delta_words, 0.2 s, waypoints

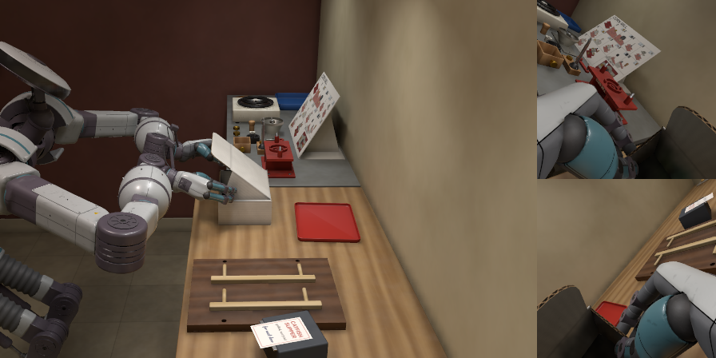R -99 750 1639, 82 36 43, 46 0 -89, 1, tips 20 44 153, 30 66 154, 6 65 153. L -116 749 1875, 87 36 -33, -36 0 -93, 3, tips 21 -46 153, 30 -68 154, 6 -70 153. Base. Camera 866, 1 40 92, 100 -3 0

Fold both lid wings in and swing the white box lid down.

R right 1 down 1 close 1t501509498i500493498m500500500 L right 1 down 3 tipaway 0 close 3t500491497i500506498m500500500 B500500500
